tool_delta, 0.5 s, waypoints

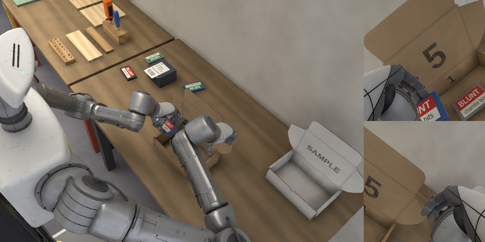R 153 942 664, 2 100 1, 74 -2 67, 68, tips 12 9 134, 25 93 136, 7 93 135, -11 93 131. L -28 1033 821, 1 100 1, -78 1 -62, 51, tips 13 -16 134, 25 -83 135, 6 -83 135, -11 -83 131. Base. Camera 1176, 2 77 64, 100 -3 0

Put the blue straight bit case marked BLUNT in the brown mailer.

R499500500500500500501t500500500i500501500m500500500r500499500 L600481544501500494485t500477496i500512498m500507499r500504499 B500500500
